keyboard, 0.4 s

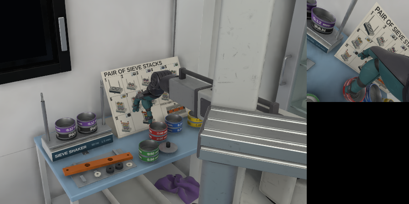R -33 694 1258, 0 100 0, -55 -1 83, 93, tips 15 -10 122, 24 103 119, 6 105 123, -8 31 78, -18 32 70. Base. Camera 814, 1 45 89, 100 -2 0

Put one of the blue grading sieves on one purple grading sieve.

> d79 f16 w44
